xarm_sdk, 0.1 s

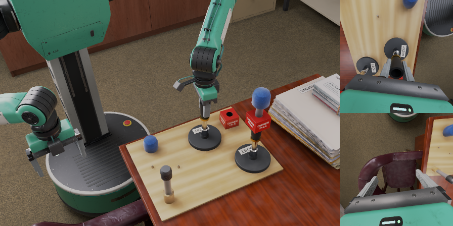R 651 -225 247, 0 0 -100, 0 100 0, 110. L 616 263 153, 0 0 -100, -97 26 0, 31. Camera 1372 -248 1036, -64 32 -70, 50 86 -6
right.set_servo_cartesian([650.6, -225.0, 247.3, 179.8, 0.3, -180.0])
right.set_gripper_position(850)
left.set_servo_cartesian([616.2, 262.6, 152.9, 180.0, 0.1, -105.2])
left.set_gripper_position(239)

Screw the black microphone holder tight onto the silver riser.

right.set_servo_cartesian([650.8, -224.6, 247.1, 179.8, 0.2, -180.0])
left.set_servo_cartesian([617.1, 263.3, 152.1, 179.9, 0.1, -133.2])
left.set_gripper_position(143)
